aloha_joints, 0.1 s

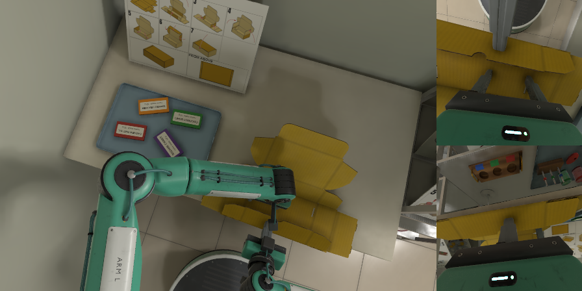R joints 32 15 -80 117 -13 -101 79, 454 22 854, 74 -3 -68, 4 100 0, 0. L joints 84 20 -113 92 93 -68 71, 523 49 836, -17 0 -99, -1 100 0, 75. Torso joints 683. Base. Camera 443 180 1798, 21 6 -98, 30 -95 1
[1.470, 0.345, -1.970, 1.604, 1.628, -1.193, 1.242, 0.68, 0.560, 0.258, -1.392, 2.038, -0.229, -1.765, 1.387, 0.00, 0.683, 0.000, 0.000, 0.000]

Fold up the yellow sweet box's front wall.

[1.451, 0.343, -1.975, 1.589, 1.624, -1.178, 1.226, 0.68, 0.550, 0.256, -1.398, 2.076, -0.245, -1.805, 1.380, 0.00, 0.682, 0.000, 0.000, 0.000]
